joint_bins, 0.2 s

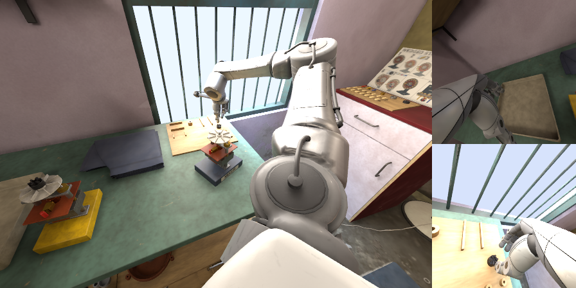R joints 83 100 -98 85 -111 66 -97, 537 -688 71, 0 -2 -100, 32 -95 2, 30, tips 15 28 134, 25 74 135, 7 74 135, -11 43 71. L joints 77 57 -44 115 67 -99 66, 658 189 276, 0 0 -100, -100 0 0, 104, tips 9 10 133, 25 -112 135, 6 -113 135, -11 -113 131. Torso joints 628. Base. Head -54 38. Camera 106 -71 498, 46 -63 -63, -81 -59 0

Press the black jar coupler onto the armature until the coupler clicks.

125 127 127 128 127 125 131 73 128 128 128 128 128 128 128 128 128 128 128 128 128 128 128 128 128 128 128 255 128 128 128 128 128 128 128 128 128 128 128 128 128 128 128 128 128 128
